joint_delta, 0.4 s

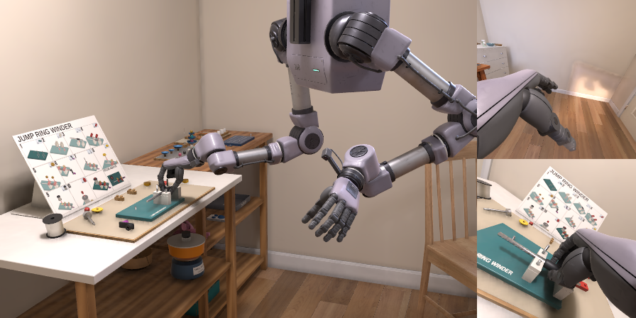R joints -16 0 102 -44 -47 62, 422 -355 65, 27 -17 -95, 71 -63 31, 12, tips 15 33 124, 22 60 125, 5 59 126, -12 43 56, -28 41 50. L joints -58 14 126 -68 -41 147, 243 364 164, 72 -6 -69, -24 -95 -17, 96, tips 15 12 123, 26 -105 124, 5 -106 125, -16 -106 122, -40 -102 103. Torso joints 622. Base. Camera 794 1479 619, -31 -92 -24, -95 33 -2

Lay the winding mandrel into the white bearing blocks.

R499499502500499499502t500499500i500501500m500501500r500500500l500500500 B500500500
